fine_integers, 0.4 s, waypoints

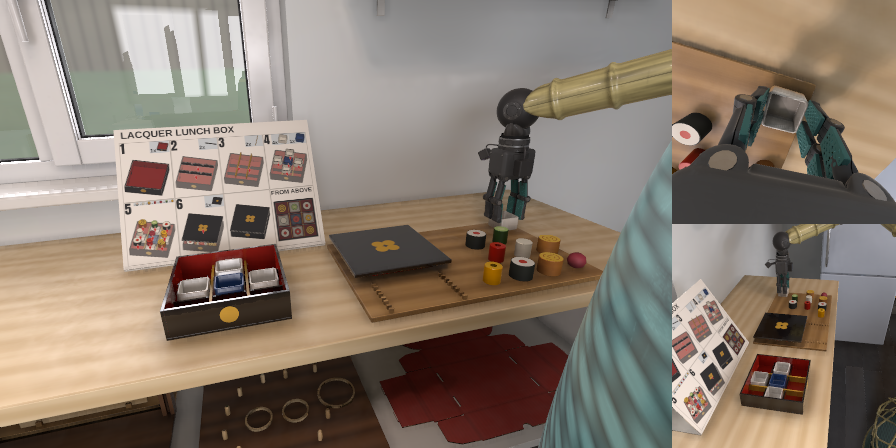R 819 -251 52, -1 0 -100, 14 -99 0, 49. Base. Camera 29 233 356, 93 -10 -36, -11 -99 -3
81860,-25083,5238,31327,2229,-107,4867,0,0,0

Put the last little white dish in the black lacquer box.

81476,-24037,10788,31330,2225,-64,4369,2,3,0
